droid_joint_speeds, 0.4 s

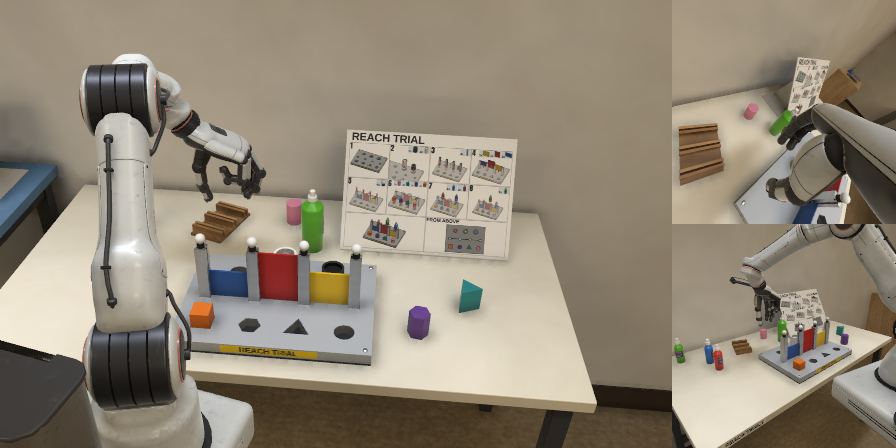R joints -26 33 83 -62 75 78, 702 180 957, -1 0 -100, 59 -81 -1, 67, tips 21 22 177, 34 110 178, 9 111 178, -14 57 94, -31 55 84. Torso joints 505. Base. Camera -462 -430 1736, 80 24 -56, 30 -95 2

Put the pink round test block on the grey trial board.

[0.26, 0.48, -0.64, 0.13, -0.30, -0.50, 0.51, 0.000, 0.000, 0.000, 0.000, 0.000, 0.000, 0.000, 0.000, 0.000, 0.000, 0.000, 0.000, 0.000, 0.000, 0.000, 0.000, 0.000, 0.000, 0.000]
